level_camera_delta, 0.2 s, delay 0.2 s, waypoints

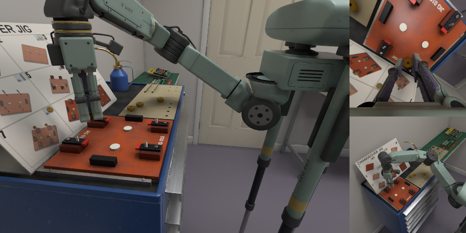R -183 164 371, 1 100 0, 49 0 -87, 23. Base. Camera 260, 1 43 90, 100 -3 0

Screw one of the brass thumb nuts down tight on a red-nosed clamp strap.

R481511466500480501491 B500500500
